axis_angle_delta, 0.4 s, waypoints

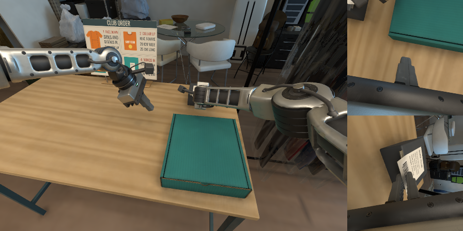R 734 -128 885, 81 -13 -58, 57 -10 82, 9. L 555 87 961, 13 -44 -89, -97 13 -21, 0. Base. Head 0 42. Camera 123 0 1309, 74 0 -67, 0 -100 0

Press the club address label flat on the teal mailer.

right position: 0.2 -0.1 -0.1; rotation: 0.09 -0.62 -0.78 0.1; gripper: 1.4
left position: 0.1 0.0 0.0; rotation: -0.06 -0.04 1.00 0.8
base: 0.0 0.0 0.0
head: 0.0 0.1
